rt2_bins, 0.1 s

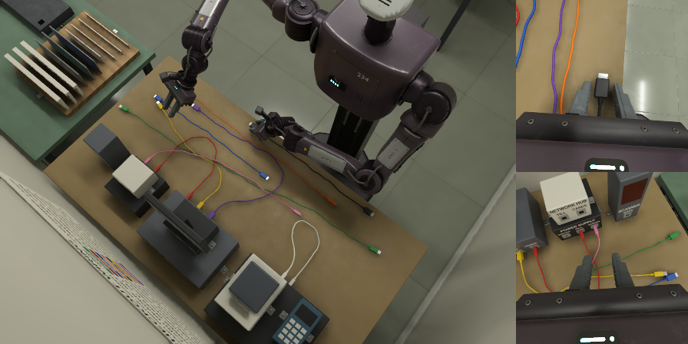R 471 -473 222, 63 -17 -75, -26 -96 -1, 29. L 250 -272 16, 2 -64 -77, -100 -3 0, 32. Base. Camera 807 232 1475, -27 -24 -93, -64 77 -1

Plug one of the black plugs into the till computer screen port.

0 128 128 128 128 128 128 188 128 128 127 128 128 128 255 128 128 128
